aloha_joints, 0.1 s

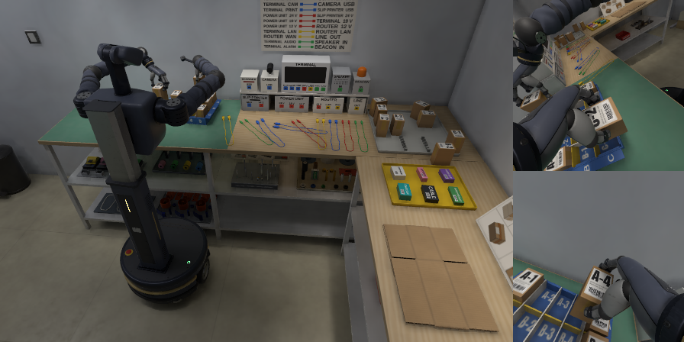R joints 95 20 -97 61 71 -45 56, 770 -66 217, 17 27 -95, 98 0 17, 75, tips 15 3 125, 23 94 126, 6 92 125, -10 43 56, -22 41 51. L joints 95 32 -88 68 130 -84 -49, 555 110 232, -26 0 -96, 0 100 0, 48, tips 15 -15 124, 23 -78 125, 7 -78 125, -10 -43 56, -22 -42 51. Torso joints 679. Base. Camera -1181 -889 1091, 76 18 -62, 21 -98 -3
[1.651, 0.555, -1.530, 1.186, 2.264, -1.461, -0.848, 0.50, 0.015, -0.015, 0.124, 0.023, -0.078, 0.125, 0.007, -0.078, 0.125, -0.010, -0.043, 0.056, -0.022, -0.042, 0.051, 1.665, 0.347, -1.688, 1.058, 1.240, -0.777, 0.971, 0.78, 0.015, 0.003, 0.125, 0.023, 0.094, 0.126, 0.006, 0.092, 0.125, -0.010, 0.043, 0.056, -0.022, 0.041, 0.051, 0.679, 0.000, 0.000, 0.000]

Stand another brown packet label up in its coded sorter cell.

[1.653, 0.557, -1.529, 1.188, 2.264, -1.461, -0.846, 0.35, 0.017, -0.040, 0.118, 0.023, -0.065, 0.123, 0.006, -0.066, 0.122, -0.010, -0.043, 0.056, -0.021, -0.041, 0.052, 1.644, 0.347, -1.692, 1.062, 1.214, -0.760, 0.990, 0.63, 0.016, 0.029, 0.123, 0.023, 0.085, 0.127, 0.005, 0.078, 0.124, -0.010, 0.043, 0.056, -0.022, 0.041, 0.051, 0.679, 0.000, 0.000, 0.000]
